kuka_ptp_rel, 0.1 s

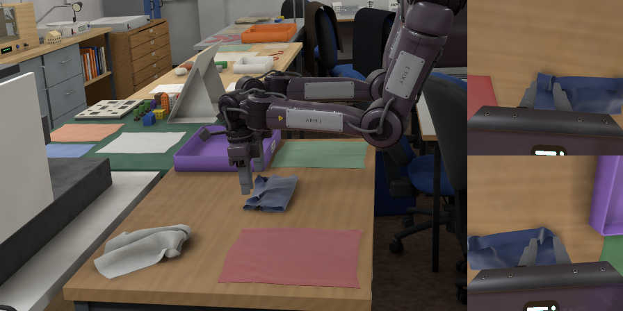R joints 17 -7 -11 79 -16 -101 28, 509 -86 54, -7 0 -100, 0 -100 0, 30. L joints 17 -7 -11 79 -15 -101 27, 510 91 55, -7 0 -100, 0 -100 0, 30. Torso joints 837. Base. Camera 183 1648 618, 21 -93 -29, -98 -20 -7

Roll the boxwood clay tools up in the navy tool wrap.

R: PTP_REL {A1 -0.05, A2 0.02, A3 -0.02, A4 0.30, A5 -0.01, A6 -0.06, A7 0.00}
L: PTP_REL {A1 -0.17, A2 0.03, A3 -0.06, A4 0.46, A5 -0.02, A6 -0.06, A7 0.04}
